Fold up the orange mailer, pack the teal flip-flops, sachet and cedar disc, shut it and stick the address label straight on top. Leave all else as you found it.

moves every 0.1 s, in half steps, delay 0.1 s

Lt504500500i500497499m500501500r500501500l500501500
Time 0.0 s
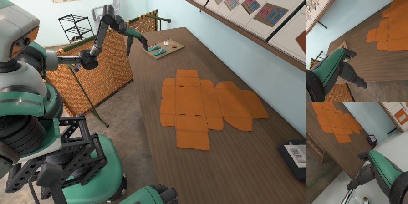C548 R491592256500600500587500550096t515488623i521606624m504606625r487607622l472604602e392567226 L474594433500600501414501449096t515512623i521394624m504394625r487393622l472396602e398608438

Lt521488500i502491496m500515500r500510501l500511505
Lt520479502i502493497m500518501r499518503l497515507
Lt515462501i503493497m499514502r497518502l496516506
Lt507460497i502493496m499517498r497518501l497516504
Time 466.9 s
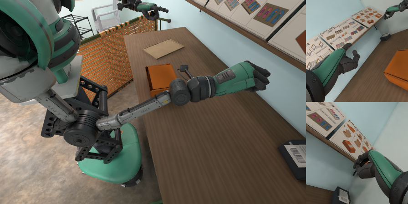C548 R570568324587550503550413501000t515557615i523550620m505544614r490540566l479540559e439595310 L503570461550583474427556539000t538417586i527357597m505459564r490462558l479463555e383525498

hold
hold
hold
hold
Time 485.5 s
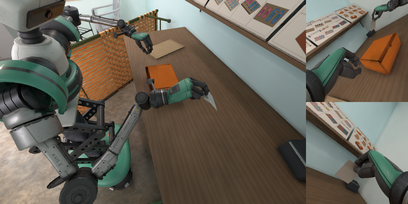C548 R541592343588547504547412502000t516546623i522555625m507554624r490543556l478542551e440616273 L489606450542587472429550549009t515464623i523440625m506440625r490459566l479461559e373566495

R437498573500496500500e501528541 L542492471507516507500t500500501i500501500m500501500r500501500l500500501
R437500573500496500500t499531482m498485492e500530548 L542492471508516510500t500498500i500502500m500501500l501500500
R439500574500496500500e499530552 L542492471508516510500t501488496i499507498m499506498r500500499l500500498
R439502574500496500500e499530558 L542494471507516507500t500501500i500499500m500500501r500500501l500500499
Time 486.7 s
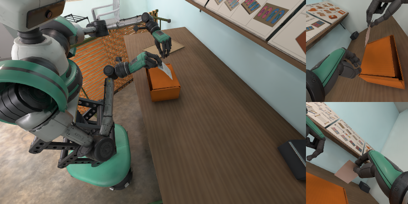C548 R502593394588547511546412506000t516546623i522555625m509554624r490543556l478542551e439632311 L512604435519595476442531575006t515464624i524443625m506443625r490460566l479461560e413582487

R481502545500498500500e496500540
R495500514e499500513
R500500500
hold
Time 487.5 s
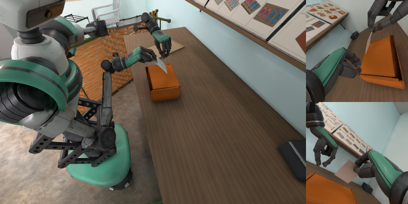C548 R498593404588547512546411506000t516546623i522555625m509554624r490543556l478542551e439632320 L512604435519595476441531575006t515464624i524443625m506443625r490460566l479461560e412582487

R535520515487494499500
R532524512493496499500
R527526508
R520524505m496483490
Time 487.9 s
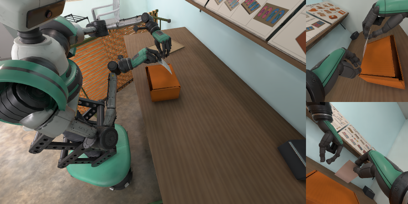C548 R505597407588547512545412516000t516546623i522555625m509554624r490543556l478542551e441631319 L512604435519595476441531575006t515464624i524443625m506443625r490460566l479461560e412582487

R510514501
hold
hold
R499500499
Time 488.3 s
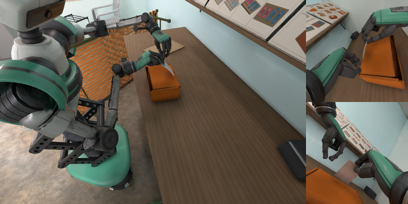C548 R507601408588547512545412516000t515546623i521555625m507554625r490543556l478542551e442631319 L512604435519595476441531575006t515464624i524443625m506443625r490460566l479461560e412582487

R499502499
R496512499
R493522496
R487526496499500501500
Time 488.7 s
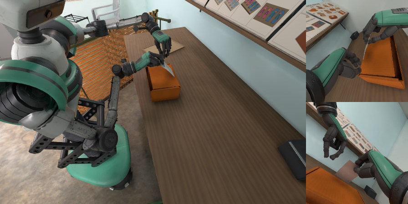C548 R507603408588547512545412516000t515546623i521555625m507554625r490543556l478542551e441631318 L512604435519595476441531575006t515464624i524443625m506443625r490460566l479461560e412582487

R483524498499500504500
R481524497499502507500e491504495
R481524497499500507500
R486524498498500509500
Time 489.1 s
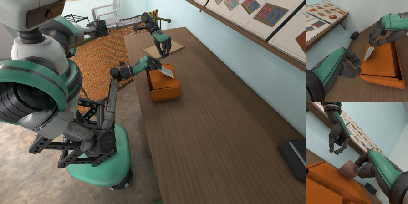C548 R503608407586550511548414516000t515546623i521555625m507554625r490543556l478542551e439632316 L512604435519595476441531575006t515464624i524443625m506443625r490460566l479461560e412582487

R489526498498500511500
R489526498498500517500
R490524499497500519500
R493514499498500511500
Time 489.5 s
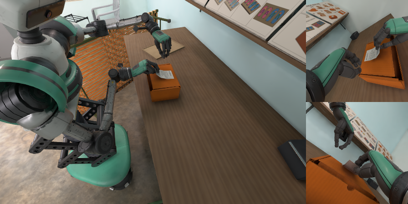C548 R500614406580559511556419518000t515546623i521555625m507554625r490543556l478542551e436633316 L512604435519595476441531575006t515464624i524443625m506443625r490460566l479461560e412582487

hold
hold
hold
L507504477500502500500
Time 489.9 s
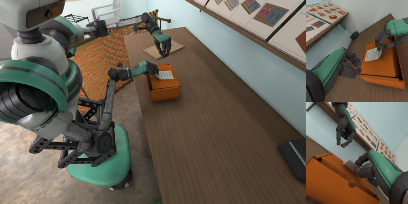C548 R500616406578561510559421518000t515546623i521555625m507554625r490543556l478542551e435634316 L512604435519595476441531575006t515464624i524443625m506443625r490460566l479461560e412582487

R500500500 L515512454501506501500
L518516444501506501500
L515516444501506501500
L511516446503506500500
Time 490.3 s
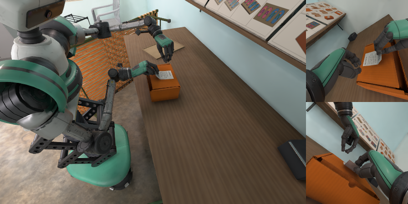C548 R500616406578561510559421518000t515546623i521555625m507554625r490543556l478542551e435634316 L515606425517595476444530577006t515464624i524443625m506443625r490460566l479461560e417584484

L508518446503506500500
L507522447501506501500
L506526454501504501500
L504528466
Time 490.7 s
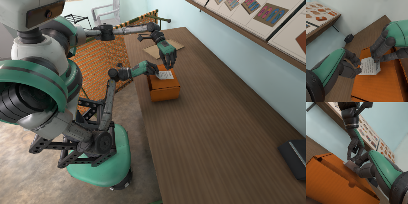C548 R500616406578561510559421518000t515546623i521555625m507554625r490543556l478542551e435634316 L517611414515596477447528580006t515464624i524443625m506443625r490460566l479461560e424586479

L502526477
L499520489
L500516497
L499518499
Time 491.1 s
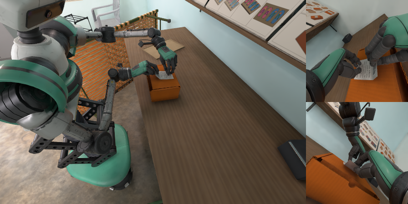C548 R500616406579561510559421518000t515546623i521555625m507554625r490543556l478542551e435634316 L517615410515596477447528580005t514463624i524443625m506443625r490460566l479461560e425588477

L501520499t501501501
L500520497
L500522497t500503501
L500522497t500505502
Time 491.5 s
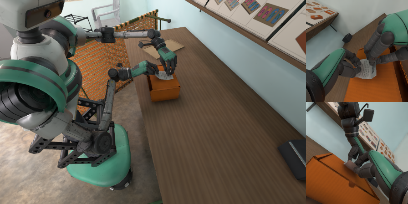C548 R500616406579561510559421518000t515546623i521555625m507554625r490543556l478542551e435634316 L517616410516596477447528580002t515460623i524443625m506443625r490460566l479461560e425589477

Lt500506502
Lt500507502
Rt500530482m498482489 Lt499509503
R500498500t499523487i499483492m498486492
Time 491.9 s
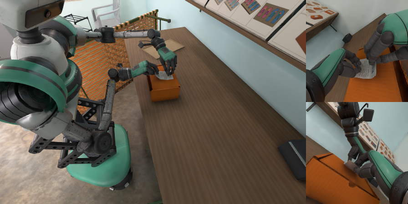C548 R500616406579561510559421518000t515546623i521555625m507554625r490543556l478542551e435634316 L517617410516596477447528580002t516459623i524443625m506443625r490460566l479461560e425589477

R500496500t499508497i500495498m500495498 L500518497t499510503
R500492500t500499500i499501500m501501500 L500514497t499511503
R501492499i497502500m501502500 L500512497
R501492499t500499500i499502500m501502500 L501510499t500512502
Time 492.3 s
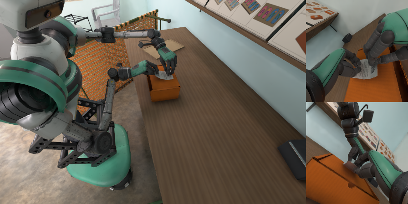C548 R499615406579561510559421518000t515544623i522556625m507555625r490543556l478542551e435634316 L517616410516596477447528580003t515461624i524443625m506443625r490460566l479461560e425589477

Rt500499500i499502500m501503500
Rt499493500i499506500m500506500r500499501l500499501 Lt500511502
Rt499489500i501505500r500499502 Lt499511502
Rt498488500i501503500r500498506l500499504 Lt499511503
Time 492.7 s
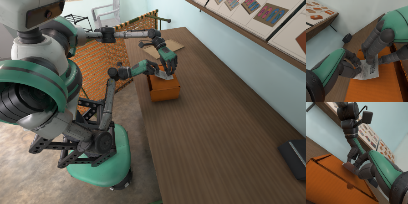C548 R500614406579561510559421518007t517539624i521561625m507560625r490542556l478541551e435634317 L518616410516596477448528580005t515463624i524443625m506443625r490460566l479461560e425589477

Rt498490500i502500500r500499504
R483498498t497493500l501499506
R463498493r500498503 Lt499512502
R450498493t498499500r500498503l501499504
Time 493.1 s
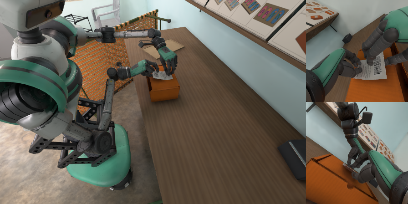C548 R498614406579561510559421518020t515527624i523562625m507562625r490541561l478540557e435634317 L517616410515596476448528580007t519464625i524443625m506443625r490460566l479461560e425589477

R449496491500500503500m499501500r500499503l500500502e481506494 L500514503t492509501
R464498495t499501500l500500501e490504496 Lt491509501
R486500498t500503500r500501501 Lt491508501
Rt501504500r500501501 Lt491508501
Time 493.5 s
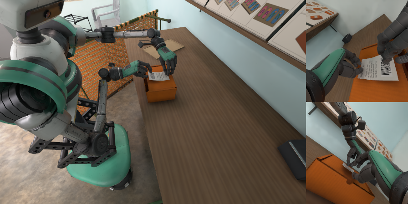C548 R489614405578561511559421518020t514527624i523562625m506563625r490539565l478539559e431635315 L517616409515596477447528580008t519465625i524443625m506443625r490460566l479461560e425589477

Rr500501501 Lt490508501
Rr500500501
Lt489507501
R504502501
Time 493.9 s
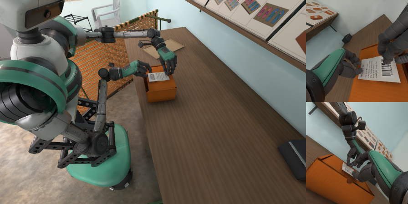C548 R489614405578562510559422518017t515531624i523562625m506563625r490540566l479539559e431635315 L517616409515596477447528580007t517465625i524443625m506443625r490460566l479461560e425589477

R506504503
hold
Lt492508501
hold
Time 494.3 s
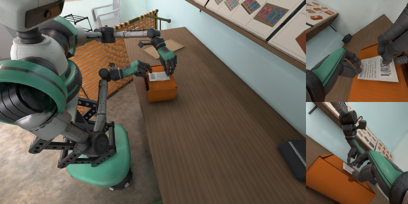C548 R489614405578562510559422518017t515531624i523562625m506563625r490540566l479539559e431635315 L517616409515596477447528580006t514463624i524443625m506443625r490460566l479461560e425589477

hold
hold
Lt495509501
R502492489
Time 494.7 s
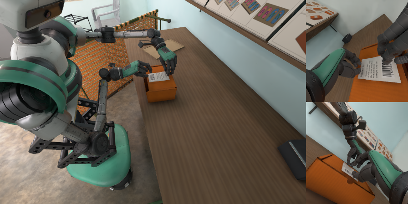C548 R489614405578562510559422518017t515531624i523562625m506563625r490540566l479539559e431635315 L517616409515596477447528580006t513463624i524443625m506443625r490460566l479461560e425589477

R504470460 Lt496509501
R509456439
R524458428501498501500 Lt496509502
R540468428501494501500e519484428 L501508501503502503500t497509502
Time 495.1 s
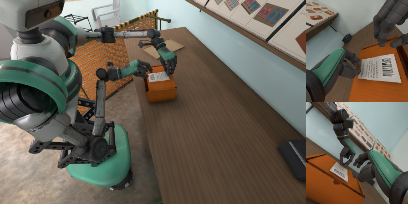C548 R490607395578562511560422518017t515531624i523562625m506563625r490540566l479539559e431635310 L517616409515596477448528580006t513464624i524443625m506443625r490460566l479461560e425589477

R552478431501492501500e524476419 L501500499512500508500
R560484433503492500500e521472420 L500494497519498512500
R563488436504492501500e516466420 L494494497519500512500t499507501
R562490437503492503500e513460420 L491502498512500508500t501502501
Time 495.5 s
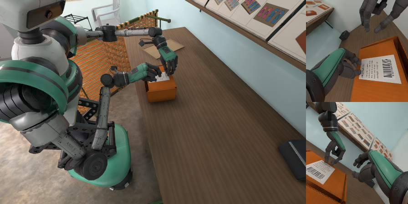C548 R502603380576562517559422520017t515531624i523562625m506563625r490540566l479539559e435630294 L517615409510599486446517582013t511471626i524443625m506443625r490460566l479461560e428586476

R562490437503492503500e510454420 L494512500506500503500t503495499
R560494436501492501500 L497520500t504492499
R560494433501492501500 L500520500t504492498
R560492430501494501500 L497514497t505492498
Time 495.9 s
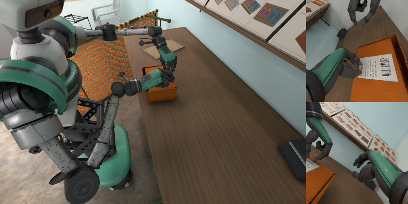C548 R515601366574563523559423522017t515531624i523562625m506563625r490540566l479539559e437621277 L516616410508599490446513583011t511469625i524443625m506443625r490460566l479461560e429585475

R559490429501494501500 L491500495t505492498
R556490429503494503500e494436438 L481490494499500501500t505494499
R550486429e493432442 L467490495t502499500
R539488441501496501500e492444458 L461502495t499502501
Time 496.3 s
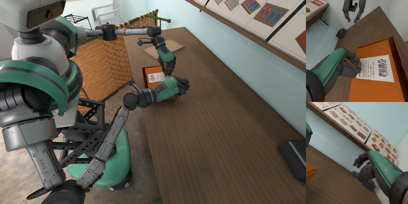C548 R528599351572564527560423523017t515531624i523562625m506563625r490540566l479539559e436608262 L513615409507599490446512583003t517461623i524443625m506443625r490460566l479461560e428585476

R520492469 L477516498t498503501
L494524500
R503502500 L501516501
L499512499
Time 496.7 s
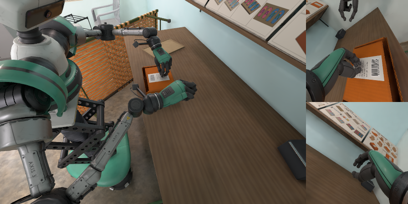C548 R531597345571564529560423524017t515531624i523562625m506563625r490540566l479539559e435600256 L509617409508599490445513583004t516462624i524443625m506443625r490460566l479461560e425585479

L491496498t499503501e497492506
L481488497t499504501e489488512
R500498500 L469490496t500503501
L464502495t500501500
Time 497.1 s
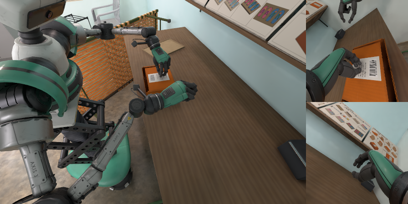C548 R532598345571564528560424524017t515531624i523562625m506563625r490540566l479539559e435601256 L506616408507599490445512583006t515464624i524443625m506443625r490460566l479461560e424584480

L479518497t500499500
L494522500
L500518500
L499514499t501501500
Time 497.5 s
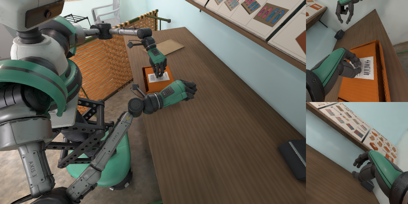C548 R531597345571564528560423524017t515531624i523562625m506563625r490540566l479539559e435600256 L502617408508599490445513583005t514463624i524443625m506443625r490460566l479461560e420585482

L491500498
L481490497
L467490495t502502501
L464502495t500501500
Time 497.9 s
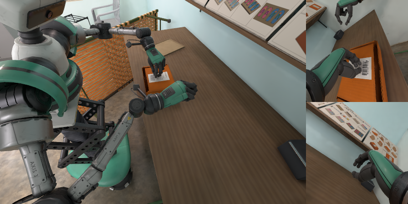C548 R532598345571564528560424524017t515531624i523562625m506563625r490540566l479539559e435600256 L499616407507599490445512583006t515464624i524443625m506443625r490460566l479461560e419584483

L479518497
L496524499t499500500
L500518500
hold
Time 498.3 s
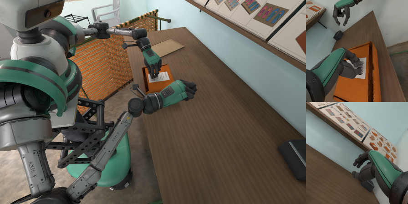C548 R531597345571564528560423524017t515531624i523562625m506563625r490540566l479539559e435600256 L495617407508599490445513583005t515463624i524443625m506443625r490460566l479461560e416585485

L501518499
hold
Lt500502501
hold
L501520499500500503500
L497526497503500505500t500503502
L494530495505502507500
L497534495
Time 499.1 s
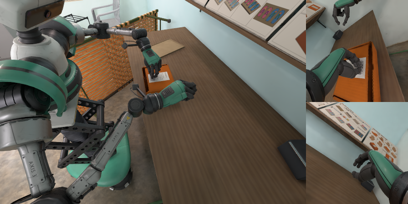C548 R531597345571564528560423524017t515531624i523562625m506563625r490540566l479539559e435600256 L494617407506599491445511583004t514461624i524443625m506443625r490460566l479461560e416584485

L498538496t502506502
Lt503506502
L500538497500500503500t504507502
Lt505507502
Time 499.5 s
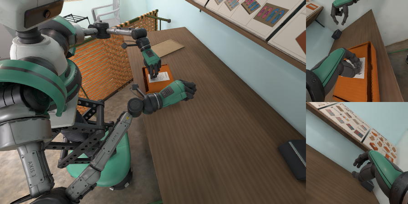C548 R531597345571564528560423524017t515531624i523562625m506563625r490540566l479539559e435600256 L494617407505600492446509583003t512461624i524443625m506443625r490460566l479461560e417584484

Lt506508502
L500530497
L500510497t506509503
L500486497t507509503
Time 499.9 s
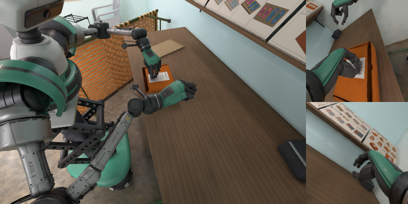C548 R531597345571564528560423524017t515531624i523562625m506563625r490540566l479539559e435600256 L494618407505600493445509583004t513461623i524443625m506443625r490460566l479461560e417584484

L499460499t507509503e506480503
L500446500t501501500
L497466500t497496498
Lt496494498
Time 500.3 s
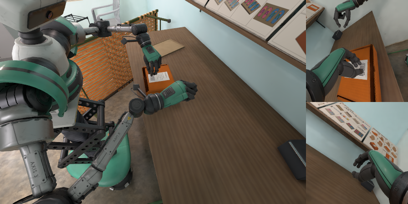C548 R532598345571564528560423524017t515531624i523562625m506563625r490540566l479539559e435600256 L494611406504600493445508583012t519470626i524443625m506443625r490460566l479461560e419581484

hold
hold
hold
Rt500497500i500504500m500503500 L508488536497492497500t500502500i500498500m500498500
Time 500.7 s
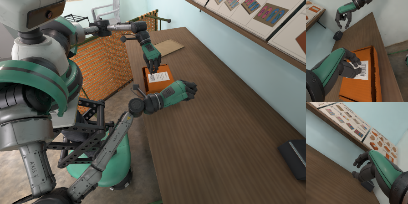C548 R532597345571564528560423524017t515531624i523562625m506563625r490540566l479539559e435600256 L494610406504600493445509583006t515464624i524443625m506443625r490460566l479461560e419581485

Rt500492500i500509500m500508500 L514476574493484493500t500508500i500492500m500492500
Rt500487500i500514500m500513500 L516474593492482490500t500513500i500487500m500487500
Rt500484500i500516500m500516500 L515478591492482490500t500516500i500484500m500484500
Rt500482500i500517500m500517500 L519482590491482492500t500517500i500483500m500483500
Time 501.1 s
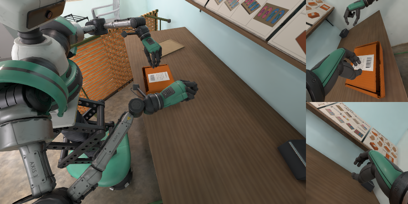C548 R532597345571564529560423524032t514523624i523571625m506571625r490540566l479539559e435600256 L496606419509599489439514578021t515471624i524436625m506435625r490460566l479461560e411579489

Rt501482500i500517500m500518500 L523486588491482492500t500518500i500482500m500483500
Rt501485500i500514500m500514500 L525490589494482492500t500518500i500482500m500483500e465488512
L526494591494482492500t500515500i500485500m500485500e471488509
Rt500496500 L527496589492484490500m500491500
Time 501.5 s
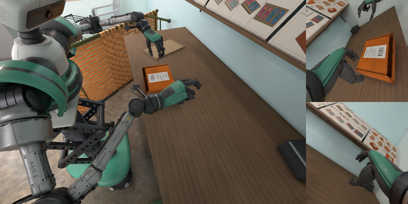C548 R532598345571564528560423524076t515502624i523592625m506592625r490540566l479539559e435600256 L501602438517597485430523568065t515493625i524413625m506413625r490460566l479461560e401578492

L527500589492484490500
L529502588493482493500
L530502586493482493500
L528504582494484492500
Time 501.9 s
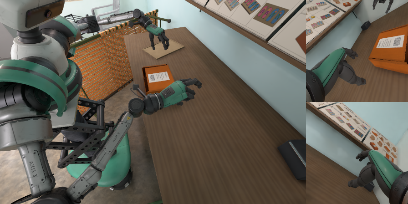C548 R532598345571564528560423524083t515498624i523595625m506595625r490540566l479539559e435600256 L508602457525595482424531557083t515502625i524404625m506404625r490460566l479461560e398577493

L525506574495486493500
L515504546
hold
L500500500501498499500
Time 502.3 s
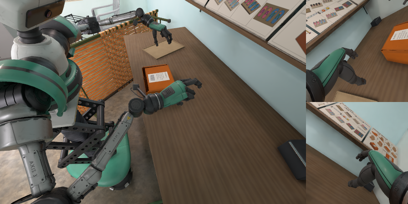C548 R532598345571564528560423524083t515498624i523595625m506595625r490540566l479539559e435600256 L513602472531593480420537548083t515502625i524404625m506404625r490460566l479461560e398579493

hold
L499500499500500500500
hold
hold
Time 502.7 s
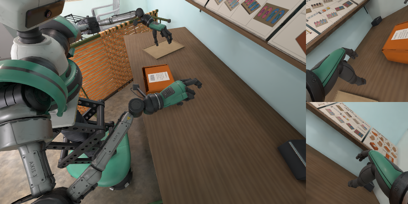C548 R532597345571564528560423524083t515498624i523595625m506595625r490540566l479539559e435600256 L513602472532593481420537548083t515502625i524404625m506404625r490460566l479461560e398579493

hold
hold
R496498499
hold
hold
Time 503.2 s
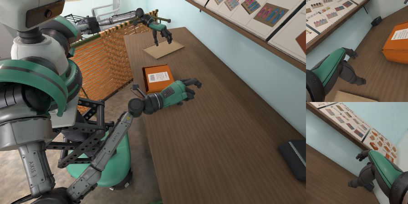C548 R531597345571564528560423524083t515498624i523595625m506595625r490540566l479539559e435600256 L513602472532593481420537548083t515502625i524404625m506404625r490460566l479461560e398579493

hold
R491504543496492502500t500507500i500494500m500494500 Lt500495500i500505500m500506500
R479508586495484503500t500512500i500488500m500488500 Lt500490500i500511500m500511500
R470510602493480505500t500513500i500487500m500488500 Lt500489500i500512500m500512500
